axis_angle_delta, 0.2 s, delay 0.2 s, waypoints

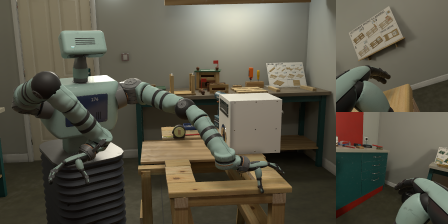R 432 -187 890, 58 -33 -75, -29 -94 19, 81, tips 13 -19 99, 18 97 99, 3 98 101. L 714 486 817, 45 36 -81, -8 -90 -44, 81, tips 15 16 100, 18 -94 101, 3 -95 102. Base. Camera 1514 -483 1337, -83 53 -20, 54 84 -3

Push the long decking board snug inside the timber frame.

right position: 0.0 0.0 0.0; rotation: 0.26 0.96 -0.05 0.3; thumb: -0.1 0.0 0.0; index: 0.0 0.0 0.0; middle: 0.0 0.0 0.0
left position: 0.3 -0.1 0.4; rotation: -0.18 0.56 -0.81 0.2; thumb: -0.7 0.2 -0.2; index: 0.0 -0.3 -0.2; middle: 0.1 -0.3 -0.2
base: 0.0 0.0 -0.1
